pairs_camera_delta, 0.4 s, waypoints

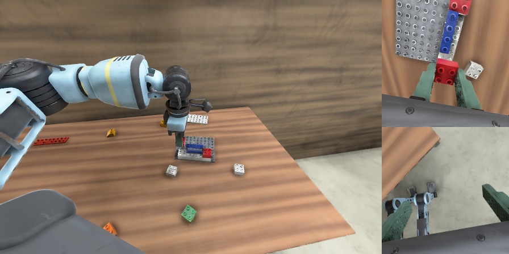R 404 192 164, 1 74 67, 93 24 -27, 110. L -37 45 478, -1 74 67, -10 66 -74, 30. Base. Head 21 42. Camera 453, 0 -74 -67

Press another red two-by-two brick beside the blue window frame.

R: position x=+0 y=+0 z=+0 | L: position x=+2 y=+11 z=+9 rotation rx=+0.0 ry=-0.2 rz=-0.2 grip=-30 | base forward=+0 left=+0 turn_left=+0.0
